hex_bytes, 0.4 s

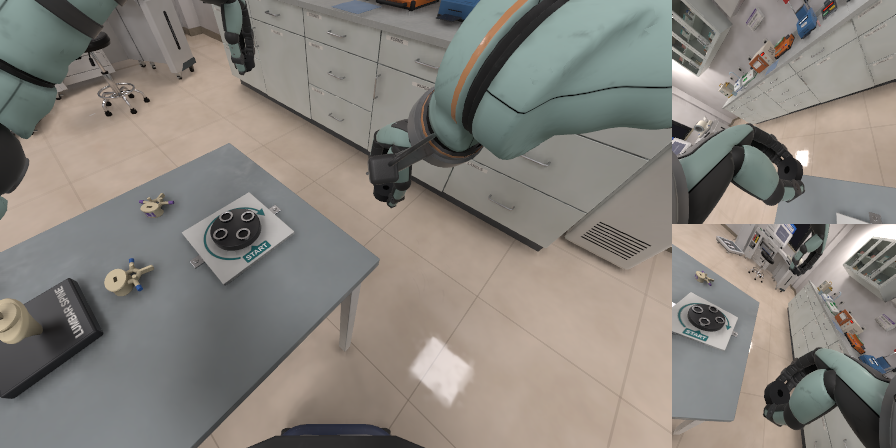R 65 236 244, 0 100 0, -26 0 96, 25, tips 12 20 104, 18 58 105, 3 56 105. L -144 160 453, 0 100 0, 1 0 -100, 25, tips 12 -20 104, 18 -57 105, 3 -57 105. Base. Head 0 36. Camera 477, 0 79 62, 100 0 0

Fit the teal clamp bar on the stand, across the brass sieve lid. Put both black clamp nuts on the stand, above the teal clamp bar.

7ED800803800800800E178008008008008008008008008008137FA801800800800E168008008008008008008008008007E282A85A800800
